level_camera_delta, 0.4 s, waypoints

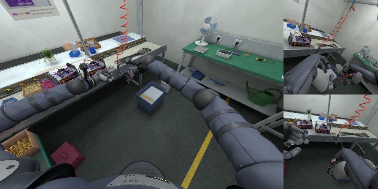R -90 432 504, -39 90 -18, -33 4 94, 0, tips 14 39 124, 17 55 125, 7 45 63, -10 43 56, -22 42 51. L -173 374 476, 83 44 35, 39 0 -92, 8, tips 18 -30 107, 18 -63 108, 6 -44 74, -9 -40 66, -21 -39 60. Base. Head 6 49. Camera 744, 0 75 66, 100 0 0

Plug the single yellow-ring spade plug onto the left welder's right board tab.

R500500500501500501500t501510497i501491497m500500500r500500500l501499501 L500500500499499501501t500500500i500500500m500500500r500500499l500500500 B510500507 E502500
